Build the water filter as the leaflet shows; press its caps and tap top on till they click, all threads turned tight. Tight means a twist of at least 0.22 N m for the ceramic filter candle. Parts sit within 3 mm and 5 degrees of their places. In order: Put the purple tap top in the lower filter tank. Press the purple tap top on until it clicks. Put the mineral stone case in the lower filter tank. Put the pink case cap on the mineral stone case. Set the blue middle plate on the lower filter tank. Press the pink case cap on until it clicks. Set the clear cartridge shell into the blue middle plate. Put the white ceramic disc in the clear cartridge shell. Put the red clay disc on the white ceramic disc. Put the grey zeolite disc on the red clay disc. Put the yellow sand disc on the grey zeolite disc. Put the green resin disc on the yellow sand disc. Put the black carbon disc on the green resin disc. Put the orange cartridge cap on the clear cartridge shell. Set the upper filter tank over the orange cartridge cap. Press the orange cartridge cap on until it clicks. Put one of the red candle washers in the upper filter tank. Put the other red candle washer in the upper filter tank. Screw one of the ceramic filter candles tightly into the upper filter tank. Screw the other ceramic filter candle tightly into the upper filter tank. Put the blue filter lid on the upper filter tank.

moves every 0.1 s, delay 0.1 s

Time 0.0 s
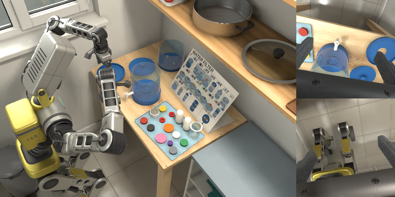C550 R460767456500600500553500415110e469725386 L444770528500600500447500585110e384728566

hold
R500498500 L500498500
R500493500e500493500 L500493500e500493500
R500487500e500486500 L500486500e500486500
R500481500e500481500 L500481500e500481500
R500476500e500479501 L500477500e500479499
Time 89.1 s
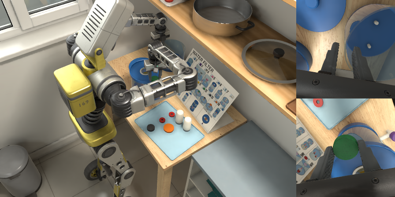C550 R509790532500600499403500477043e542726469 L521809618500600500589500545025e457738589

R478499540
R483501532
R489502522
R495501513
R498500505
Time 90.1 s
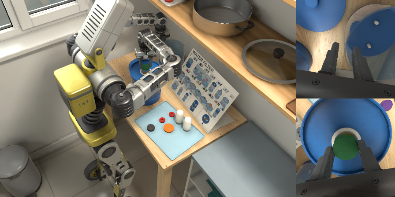C550 R498790553500600500403500477043e528728488 L521809618500600500589500545025e457738589

R499512506
R499511502
R500511500
R500511500
R500507500
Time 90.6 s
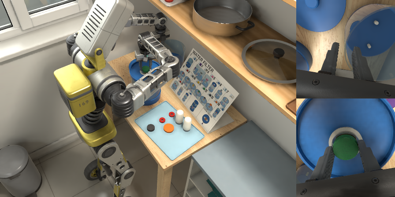C550 R498796555500600500403500477043e527731490 L521809618500600500589500545025e457738589

hold
hold
R500499500500500500510
hold
R500498499
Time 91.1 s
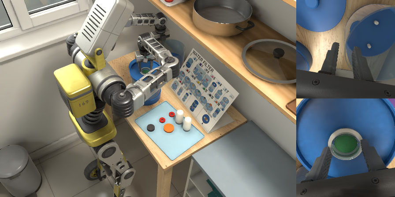C550 R498797555500600500403500477053e526732490 L521809618500600500589500545025e457738589

R501487496500501500500
R501476490500502500500
R502479473500504500500
R503489456500507500500
R504502448500509501500
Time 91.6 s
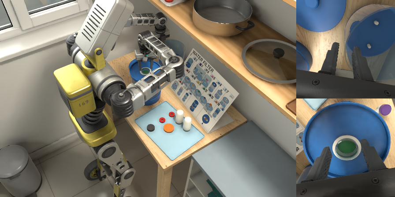C550 R498789546500600500402500482053e531727485 L521809618500600500589500545025e457738589

R505513447499509501500
R504524451499510500500
R504532455499511500500e516511470
R504537459499511500500e513512473
R504540463500510500500e510519474 L500500500
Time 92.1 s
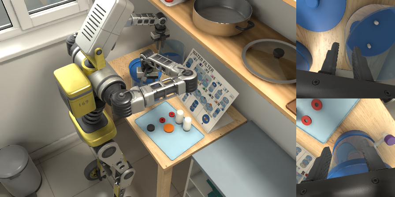C550 R501800520500600500400500501053e544729465 L521809618500600500589500545025e457738589

R505542466500510500500e508523475
R505544467500510500500
R505544467500510500500
R505542467500509500500
R504537468500508500500
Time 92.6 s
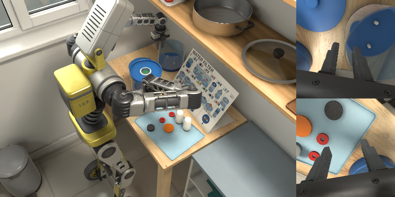C550 R503824500500600500402500520053e548742451 L521809618500600500589500545025e457738589

R504532470499506500500
R503523477499504500500
R502515486500502500500
R501507493
hold
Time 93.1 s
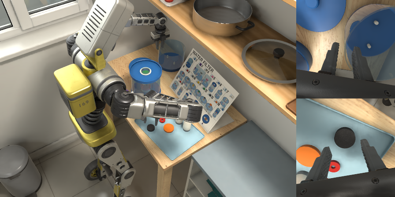C550 R505838488500600500404500528053e547750440 L521809618500600500589500545025e457738589

hold
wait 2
R500510501e499503504
R500521501e497509506
R500523500
R500520499
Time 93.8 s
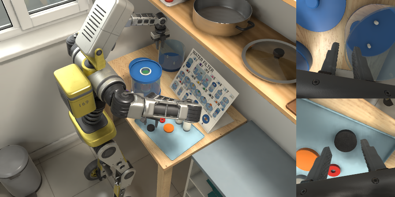C550 R505842488500600500404500528053e547753441 L521809618500600500589500545025e457738589

R500511500
R500503500
hold
hold
R499500500500500500460
R500500500500500500460
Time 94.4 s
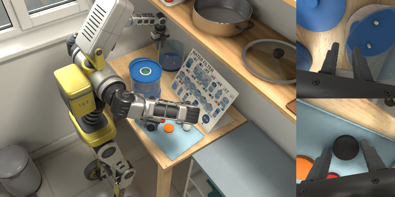C550 R505848488500600500404500528053e546756441 L521809618500600500589500545025e457738589

R500500500500500500460
R500500500500500500490
R500493501500500500490
R500481502500500500490
R500468506
